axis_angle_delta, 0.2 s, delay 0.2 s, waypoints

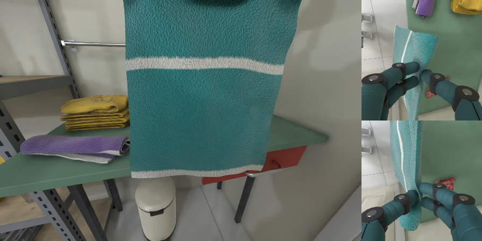R 413 -109 1195, 28 4 -96, 95 17 28, 1, tips 0 -13 146, 12 5 146, -12 5 146. L 394 25 1196, 28 3 -96, 95 14 28, 1, tips 0 7 145, 12 -11 146, -12 -11 146. Base. Head 0 24. Camera 200 0 1071, 91 0 -41, 0 -100 0

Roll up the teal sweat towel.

right position: 0.0 -0.1 0.0; rotation: -0.35 -0.33 -0.88 0.6; gripper: 0.0; thumb: 0.0 1.1 -0.5; index: 0.0 -0.8 -0.4; middle: 0.0 -0.7 -0.3
left position: 0.0 0.3 0.0; rotation: 0.22 -0.82 0.53 0.7; gripper: 0.0; thumb: 0.0 -0.9 -0.4; index: 0.0 0.6 -0.2; middle: 0.0 0.8 -0.3
base: 0.2 0.0 0.0
